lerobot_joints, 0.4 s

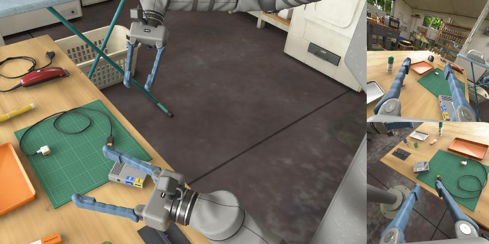R joints 26 54 -24 86 -103 88 -96, 544 -314 145, 20 72 -66, 97 -24 2, 42. L joints 7 18 -40 105 -50 -25 -91, 594 30 171, 93 -37 4, -37 -92 17, 96. Camera 446 449 676, -2 -75 -66, -100 2 2
{"right_j1.pos": 25.7, "right_j2.pos": 54.1, "right_j3.pos": -23.7, "right_j4.pos": 86.5, "right_j5.pos": -103.3, "right_j6.pos": 87.8, "right_j7.pos": -96.4, "right_grip.pos": 34, "left_j1.pos": 7.3, "left_j2.pos": 18.4, "left_j3.pos": -39.7, "left_j4.pos": 104.6, "left_j5.pos": -50.2, "left_j6.pos": -24.9, "left_j7.pos": -90.6, "left_grip.pos": 77}

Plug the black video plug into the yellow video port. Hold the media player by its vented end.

{"right_j1.pos": 42.9, "right_j2.pos": 45.5, "right_j3.pos": -39.3, "right_j4.pos": 70.5, "right_j5.pos": -112.3, "right_j6.pos": 96.5, "right_j7.pos": -108.5, "right_grip.pos": 34, "left_j1.pos": 15.9, "left_j2.pos": 13.9, "left_j3.pos": -52.3, "left_j4.pos": 106.0, "left_j5.pos": -13.2, "left_j6.pos": -56.2, "left_j7.pos": -108.5, "left_grip.pos": 77}
